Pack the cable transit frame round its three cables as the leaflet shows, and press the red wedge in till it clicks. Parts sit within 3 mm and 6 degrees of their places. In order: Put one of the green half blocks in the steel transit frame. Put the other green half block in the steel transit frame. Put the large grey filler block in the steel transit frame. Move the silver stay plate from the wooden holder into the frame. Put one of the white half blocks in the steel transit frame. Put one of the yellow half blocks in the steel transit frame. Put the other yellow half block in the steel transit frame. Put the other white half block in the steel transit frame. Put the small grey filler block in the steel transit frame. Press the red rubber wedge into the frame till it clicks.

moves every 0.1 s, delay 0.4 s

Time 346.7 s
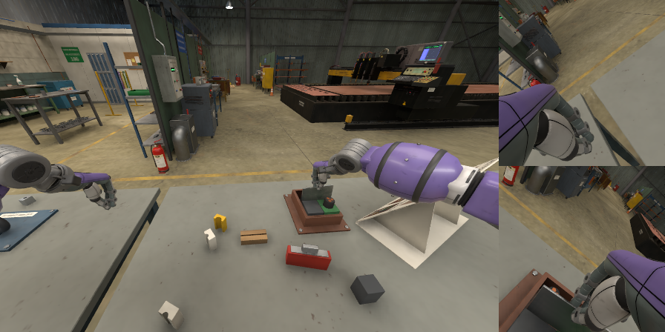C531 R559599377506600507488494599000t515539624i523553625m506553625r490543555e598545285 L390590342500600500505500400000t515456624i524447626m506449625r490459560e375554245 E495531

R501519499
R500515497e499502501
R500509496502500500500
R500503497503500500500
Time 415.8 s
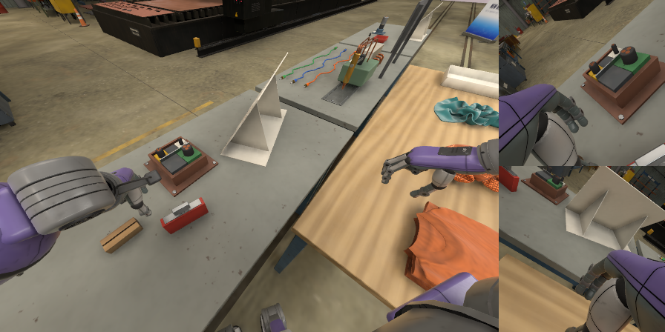C550 R590590309500600500430500572046t515516624i524578626m506578625r490540566e618531221 L430593299501600500558500419051t515486625i524420625m506420625r490460566e383558237 E481550

B490476498
B492481498
B496490499
hold
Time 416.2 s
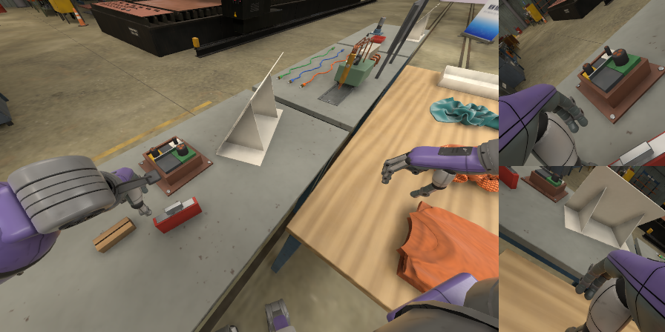C550 R590590309500600500430500572046t515516624i524578626m506578625r490540566e619531221 L430593299501600500558500419051t515486625i524420625m506420625r490460566e384558237 E481550

hold
hold
hold
hold
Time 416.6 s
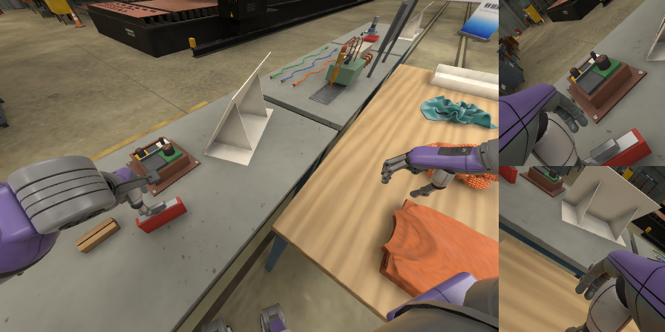C550 R590590309500600500430500572046t515516624i524578626m506578625r490540566e617531221 L430593299500600500558500419051t515486625i524420625m506420625r490460566e381558237 E481550

hold
hold
L504513504t500498500i500503500m500503500
L509524507t500492500i500509500m500508500
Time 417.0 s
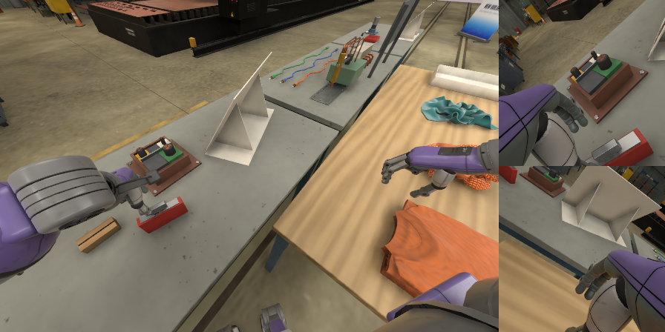C550 R590590309500600500430500572046t515516624i524578626m506578625r490540566e617531221 L430593299501600500558500419051t515486625i524420625m506420625r490460566e382558237 E481550

L507524505t500489500i500511500m500511500
L502518501t500492499i499504500m500503500r500500499
L500513499t500500499i500501500m500501500r500501500
L500507500t500498500i500502500m500502500
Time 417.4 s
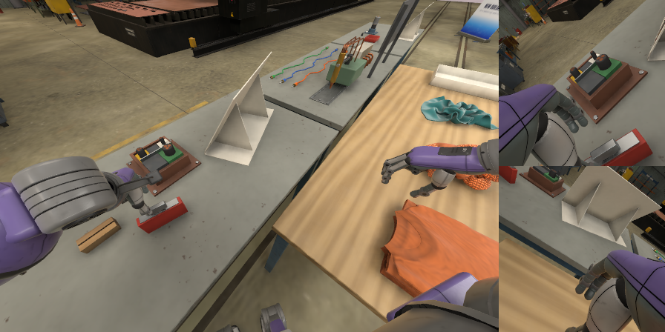C550 R590590309500600500430500572046t515516624i524578626m506578625r490540566e618531221 L432597300501600500558499419048t515485625i524422625m506422625r490460566e384561238 E481550

L500504500t501489498i499507499m500507499r500500499
Lt500500501i500502500m500501500r500499500
Lt500497500i500502500m500501500
Lt499504501i500498501m500499501r500500501
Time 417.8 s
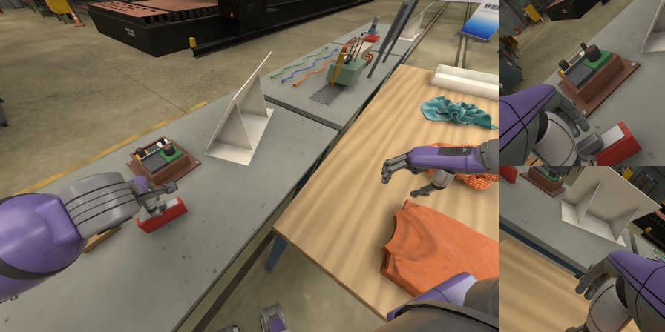C550 R590590309500600500430500572046t515516624i524578626m506578625r490540566e618531221 L433604301500600500558500419034t515477624i524429625m506428625r490460566e385563237 E481550

Lt500499500i500502500m500502500
Lt500496500i500505500m500504500
Lm500505500
Lt500496500i500505500m500504500
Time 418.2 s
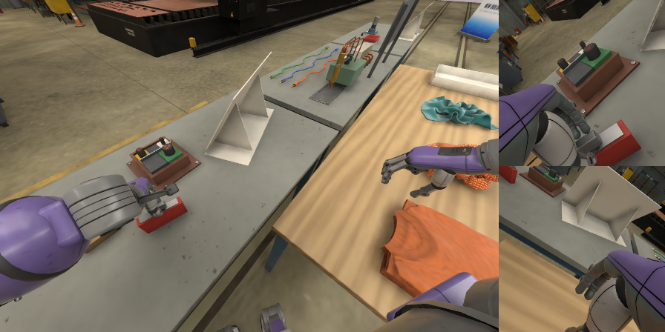C550 R590590309500600500430500572046t515516624i524578626m506578625r490540566e618531221 L433605301501600500558500419026t515474624i523432625m506432625r490460566e385564237 E481550

Lt500496500i500505500m500505500
Li500505500m500505500
Lt500496500i500505500m500505500
Lt499496500i500505500m500505500
Lt499500500i500500499m500505500
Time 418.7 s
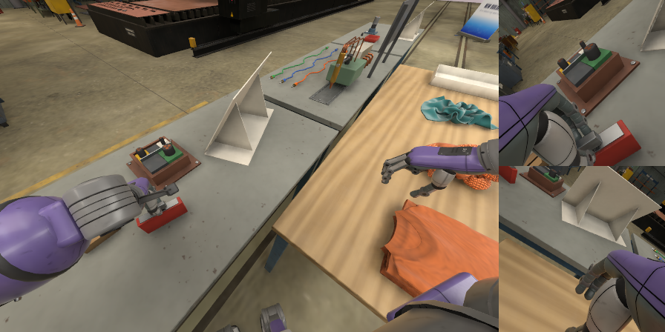C550 R590590309500600500430500572046t515516624i524578626m506578625r490540566e618531221 L433605301501600500558500419016t515469624i524438625m506437625r490460566e385564237 E481550

Lt500495499i499503499m500502499
Lt501487495i498506497m500504497r500500497
Lt502479492i498510496m499507495
L500499500t502479492i498511496m499509495r500500497
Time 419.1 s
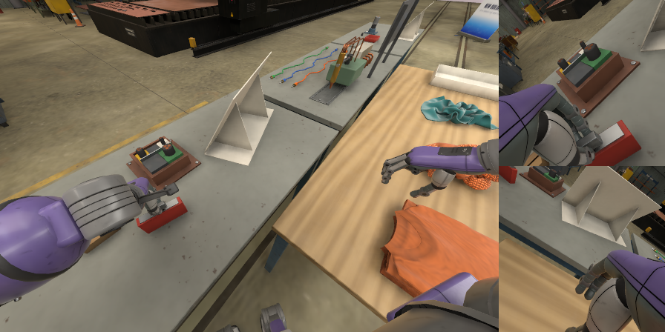C550 R590590309500600500430500572046t515516624i524578626m506578625r490540566e618531221 L433605301501600500558500419009t515467625i524443626m506442626r490460566e385564237 E481550

L500493500r500500497
L500484502r500500497
L498471515499499500500m500509496r500500497e501487517
L495460527498497499500r500500497e504482526
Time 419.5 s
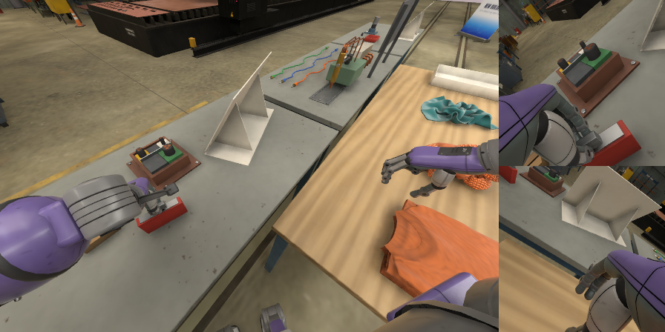C550 R590590309500600500430500572046t515516624i524578626m506578625r490540566e618531221 L433605301501600500558500419007t515465624i523443625m506442625r490460564e385564237 E481550

L490454525498496499500e502479522
L485455520498496498500r500499497e498471515
L480464527498496498500e498470514
L476477538498495498500e503479516
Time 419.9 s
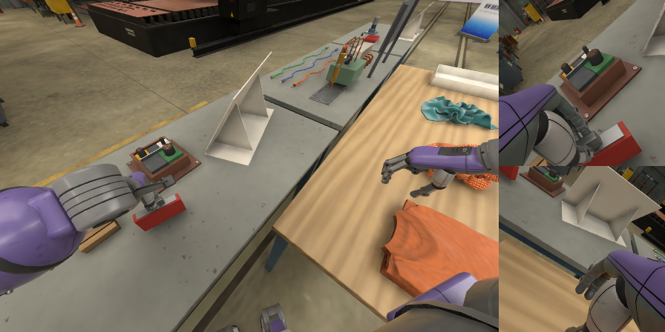C550 R590589309500600500430500572046t515516624i524578626m506578625r490540566e618531221 L432596305501600499559499419007t515465624i523443625m506442625r490460560e386559244 E481550

L475488545498495498500r500499499e508488518
L474494548498496498500e512492520
L474498548498496498500e514494522
L474499549499496499500e517493525
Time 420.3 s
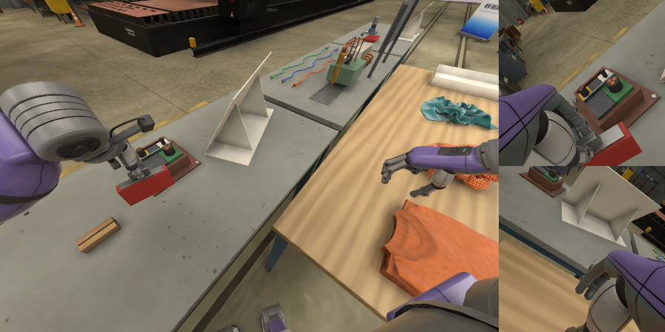C550 R590590309500600500430500572046t515516624i524578626m506578625r490540566e618531221 L425580317504600496564494423007t515465624i523443625m506442625r490459557e386548251 E481550

L474500550499496499500e522491528
L475499549499496499500e526488529
L477500545499496499500
L479500540500496499500
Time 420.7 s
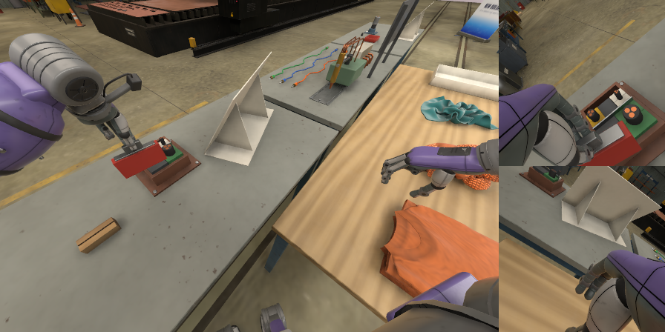C550 R590590309500600500430500572046t515516624i524578626m506578625r490540566e618531221 L414577337508599491569488428007t515465624i523443625m506442625r490458556e392545261 E481550

L483499532500497499500
L488499523
L492499516501499501500
L492499514501499501500
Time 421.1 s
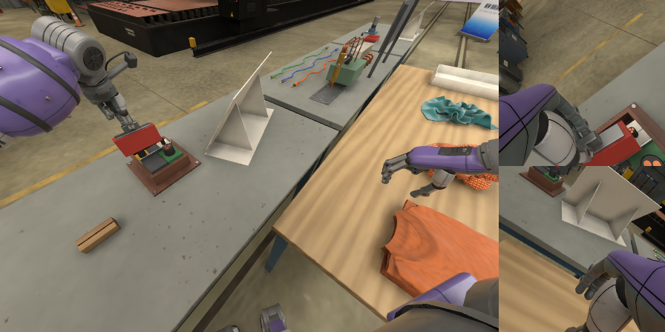C550 R590590309500600500430500572046t515516624i524578626m506578625r490540566e618531221 L403577357512599489572484433007t515465624i523443625m506442625r490458556e405539274 E481550

L494499511500499500500
hold
L500500502
hold
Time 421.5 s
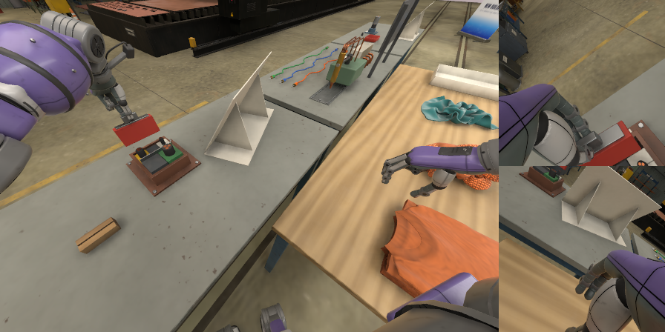C550 R590589309500600500430500572046t515516624i524578626m506578625r490540566e618531221 L398577367513598489574482435007t515465624i523443625m506442625r490458556e419533282 E481550

hold
hold
L500501499500498500500
L500504499501497500500
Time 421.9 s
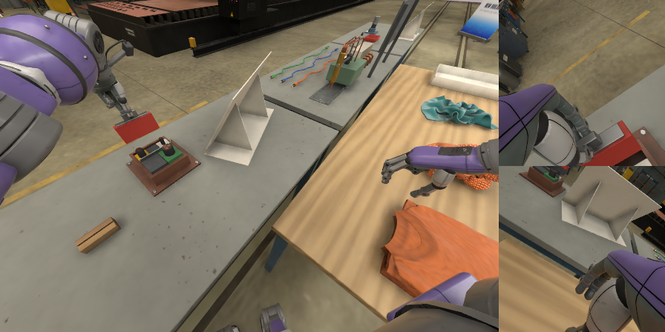C550 R590590309500600500430500572046t515516624i524578626m506578625r490540566e618531221 L397578369514598489574482435007t515465624i523443625m506442625r490458556e426529285 E481550

L500512499501498500500
L500520499
L501524500
L502522500
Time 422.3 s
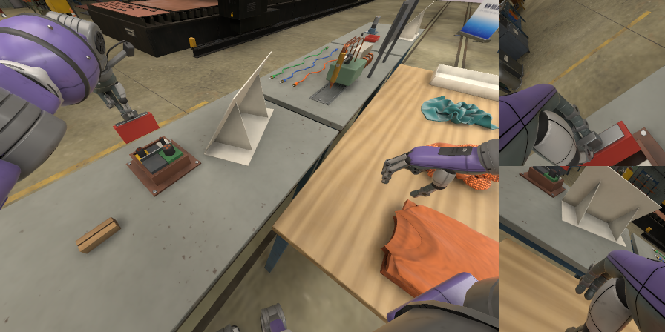C550 R590590309500600500430500572046t515516624i524578626m506578625r490540566e618531221 L397578369514598489575482437007t515465624i523443625m506442625r490458556e424531284 E481550

L507514494
L511505489
L505501490502499498500t504480492m499510495r499499500
L498501494503499496500
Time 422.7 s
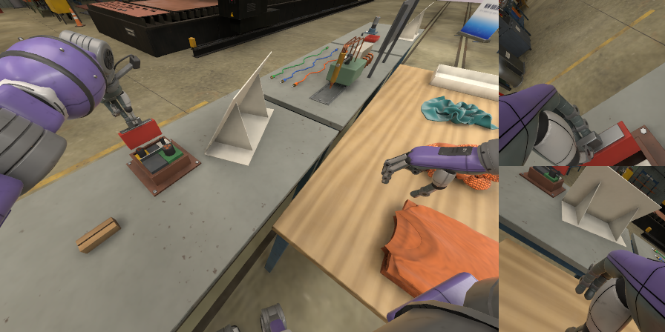C550 R590589309500600500430500572046t515516624i524578626m506578625r490540566e618531221 L397587369514598490576483437007t515465624i523443625m506442625r490458556e422537284 E481550

L496501497501500498500
L496500498499500501500
L500502499499500504500
L504504499501500506500
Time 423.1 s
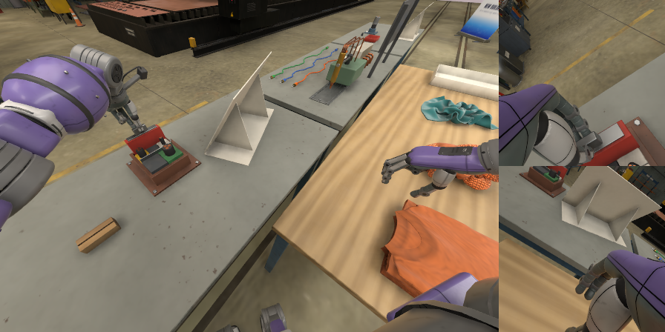C550 R590589309500600500430500572046t515516624i524578626m506578625r490540566e618531221 L400590366515599492576483438007t515465624i523443625m506443625r490457556e412543278 E481550

L506507498504500507500e490507492
L506507498505500507500
L503504499503500504500
L501501500501500501500
